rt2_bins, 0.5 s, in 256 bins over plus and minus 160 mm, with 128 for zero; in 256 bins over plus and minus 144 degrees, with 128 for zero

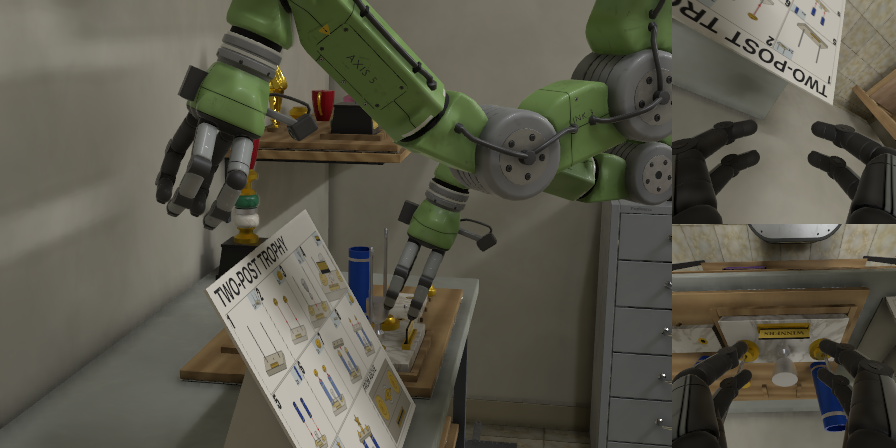R 359 -61 869, 34 1 -94, -1 100 0, 79, tips 19 -47 147, 18 47 147, -18 47 146, -18 -47 146. L 507 471 1084, 35 20 -92, -49 87 -1, 54, tips 18 35 134, 18 -35 134, -18 -34 134, -18 35 134. Base. Camera 163 1415 1270, 20 -96 -19, -98 -20 0

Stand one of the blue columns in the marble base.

0 145 128 204 128 127 130 96 128 128 128 128 128 128 128 128 128 128 128 128 128 128 128 128 128 128 145 128 128 128 128 128 128 128 128 128 128 128 128 128 128 128
